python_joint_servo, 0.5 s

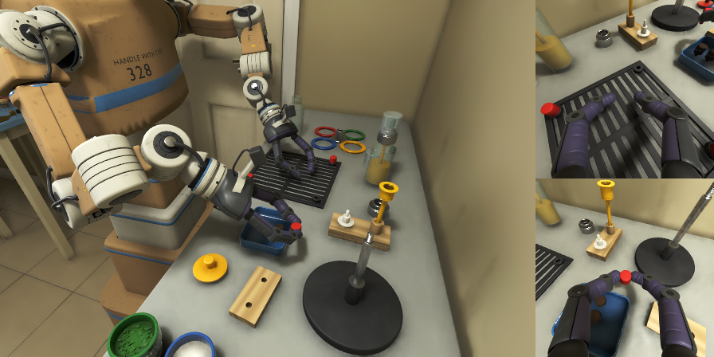R joints 30 20 22 103 -83 -54 149, 555 -358 67, 81 16 -57, 21 -98 2, 11, tips 0 -13 145, 0 15 146. L joints 94 -8 -117 72 -24 -26 -144, 542 -125 33, 62 -51 -60, -64 -77 -1, 26, tips 0 21 146, 0 -21 146. Torso joints 448. Camera 590 -701 398, -19 80 -56, 97 23 0
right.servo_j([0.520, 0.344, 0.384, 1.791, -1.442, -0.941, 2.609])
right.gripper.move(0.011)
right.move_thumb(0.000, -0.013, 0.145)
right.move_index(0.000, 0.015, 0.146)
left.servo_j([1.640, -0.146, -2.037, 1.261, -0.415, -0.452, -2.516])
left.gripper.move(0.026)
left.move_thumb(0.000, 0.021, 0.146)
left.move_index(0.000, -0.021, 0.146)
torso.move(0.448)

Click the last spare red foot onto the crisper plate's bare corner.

right.servo_j([0.629, 0.518, 0.061, 1.648, -1.388, -0.586, 2.581])
right.gripper.move(0.000)
right.move_thumb(0.000, 0.002, 0.138)
right.move_index(0.000, -0.007, 0.135)
left.servo_j([1.639, -0.145, -2.037, 1.261, -0.414, -0.452, -2.516])
